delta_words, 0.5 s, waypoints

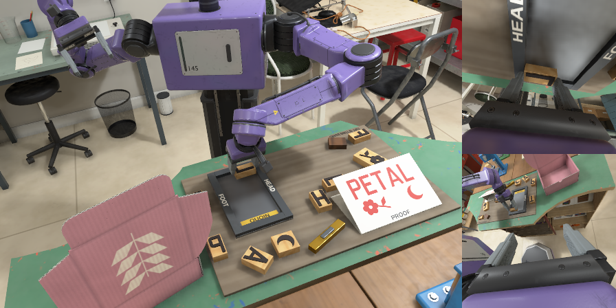R -433 418 996, 47 67 -58, -86 22 -46, 94. L -32 690 818, -13 92 37, -94 0 -34, 59. Base. Camera 738, -6 62 78, 100 10 0

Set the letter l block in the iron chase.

R right 0 L right 2 down 5 away 3 tipaway 0 close 9 B500500500
